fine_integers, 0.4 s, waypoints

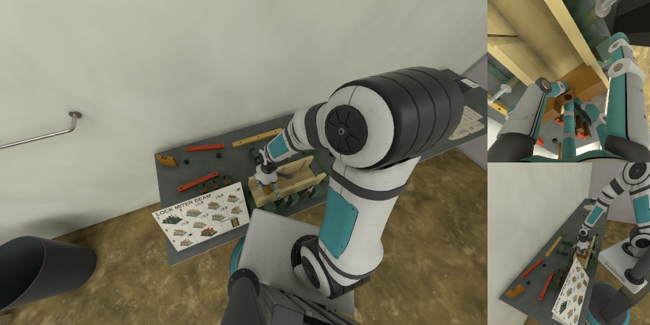R 346 202 197, 0 -2 -100, -61 79 -2, 13, tips 0 -15 146, 94 -31 144, 8 11 146, -8 12 145, -100 -33 140. Base. Camera 6 208 949, 48 14 -86, 29 -96 0
34629,20166,19666,10055,-29690,316,1264,0,-1531,14608,9353,-3059,14365,779,1127,14618,-780,1155,14533,-10045,-3258,13965,0,0,0

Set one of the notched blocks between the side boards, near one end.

34629,20101,15831,10066,-29702,305,1170,0,1467,12372,9333,-3047,14378,379,-1473,13018,-480,-1145,13133,-10027,-3243,14003,-1,2,0
